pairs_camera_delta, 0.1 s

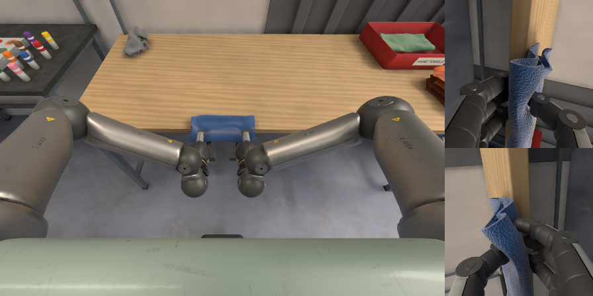R 83 -45 695, 1 -63 78, 0 78 63, 6, tips 0 -11 147, 23 4 146, 0 13 147, -23 4 147. L -76 -43 695, 1 -62 78, 0 -78 -62, 7, tips 0 13 146, 23 -3 146, 0 -12 147, -23 -4 147. Base. Head 0 57. Camera 1369, 0 -54 -84

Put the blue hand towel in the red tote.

R: position x=+0 y=-5 z=-4 rotation rx=+0.0 ry=+0.0 rz=+0.1 grip=-6 thumb thumb_x=+0 thumb_y=+20 thumb_z=-10 index index_x=+0 index_y=-7 index_z=-3 middle middle_x=+0 middle_y=-10 middle_z=-4 ring ring_x=+0 ring_y=-8 ring_z=-3 | L: position x=+0 y=-5 z=-4 rotation rx=+0.4 ry=+0.0 rz=+0.0 grip=-7 thumb thumb_x=+0 thumb_y=-17 thumb_z=-8 index index_x=+0 index_y=+6 index_z=-3 middle middle_x=+0 middle_y=+9 middle_z=-3 ring ring_x=+0 ring_y=+7 ring_z=-3 | base forward=+0 left=+0 turn_left=+0.0
